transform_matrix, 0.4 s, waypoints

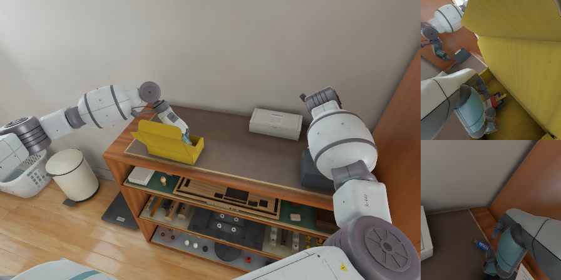R 887 -604 75, -1 -1 -100, 54 -84 0, 17, tips 24 32 133, 26 84 135, 9 54 93. L 762 -19 26, 0 -1 -100, 22 98 -1, 13, tips 24 -35 133, 26 -81 134, 8 -55 81. Base. Camera 134 -401 715, 69 26 -68, 31 -95 -5
right matrix: 0.843 0.537 -0.007 0.887 0.537 -0.843 -0.006 -0.604 -0.010 0.001 -1.000 0.075; gripper: 0.017; thumb: 0.024 0.032 0.133; index: 0.026 0.084 0.135; middle: 0.009 0.054 0.093
left matrix: -0.976 0.220 0.004 0.762 0.220 0.975 -0.006 -0.019 -0.005 -0.005 -1.000 0.026; gripper: 0.013; thumb: 0.024 -0.035 0.133; index: 0.026 -0.081 0.134; middle: 0.008 -0.055 0.081
base: 0.000 0.000 0.000

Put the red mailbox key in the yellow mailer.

right matrix: 0.850 0.527 -0.007 0.892 0.527 -0.850 -0.011 -0.612 -0.012 0.005 -1.000 0.056; thumb: 0.024 0.031 0.133; middle: 0.008 0.054 0.093
left matrix: -0.976 0.220 0.004 0.761 0.220 0.976 -0.005 -0.019 -0.005 -0.004 -1.000 0.026; gripper: 0.010; thumb: 0.024 -0.036 0.133; index: 0.026 -0.078 0.134
